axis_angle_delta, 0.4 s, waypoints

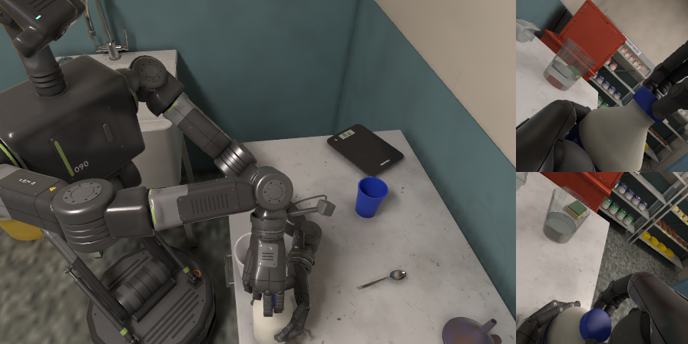R 604 12 195, 0 0 -100, 57 -82 0, 34, tips 15 23 124, 24 72 125, 6 72 125, -10 40 62, -21 40 56. L 602 2 98, -29 -95 -11, -95 29 -7, 73, tips 16 -5 124, 21 -99 126, 4 -88 126, -12 -89 122, -27 -91 108. Camera 782 -261 880, -43 54 -72, 79 62 0

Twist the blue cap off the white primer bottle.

right position: 0.0 -0.1 0.1; rotation: 0.00 -0.01 1.00 22.9; gripper: 1.7; thumb: 0.1 2.2 -0.6; index: -0.1 -1.3 -0.3; middle: 0.0 -1.0 -0.3; ring: 0.0 0.1 -0.4; little: 0.0 0.0 -0.3
left position: 0.0 0.0 -0.1; rotation: 0.29 -0.13 -0.95 1.3; gripper: 5.8; thumb: 0.0 -3.3 -0.4; index: 0.0 1.1 0.2; middle: 0.0 1.5 -0.2; ring: 0.0 0.5 0.0; little: 0.0 0.1 0.0
